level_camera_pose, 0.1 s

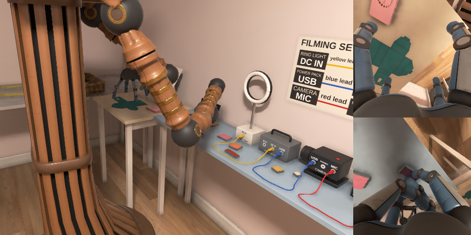R 155 568 1337, -20 94 28, -55 -34 76, 0, tips 0 33 117, 14 0 181, 0 -6 153, -13 0 181. L -276 492 1685, 0 100 0, 44 0 -90, 195, tips 0 110 179, 110 0 179, 0 -110 179, -110 0 179. Camera 599, 2 35 94, 100 -5 0
R539642584480594528445466576000t500500500i500500500m500500500r500500500 L431623671500600500544500410195t500500500i500500500m500500500r500500500

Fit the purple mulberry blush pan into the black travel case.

R539640584480594528445466576001t500500501i494500497m500496497r507500497
